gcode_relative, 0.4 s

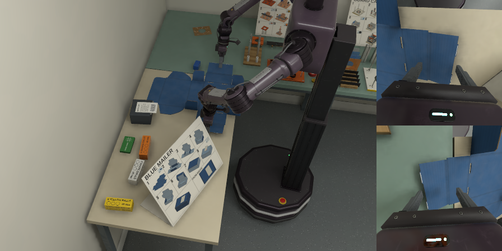R 482 -285 874, -4 30 -95, -11 95 31, 86. L 425 212 867, 2 -18 -98, -11 98 -18, 86. Base. Camera 140 1502 2382, 19 -62 -76, -95 -30 0

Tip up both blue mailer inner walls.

T1 G91 G1 X0.8 Y-4.0 Z-17.7 A3.3 B0.4 C0.0 S86.0
T2 G91 G1 X-0.4 Y2.8 Z-18.5
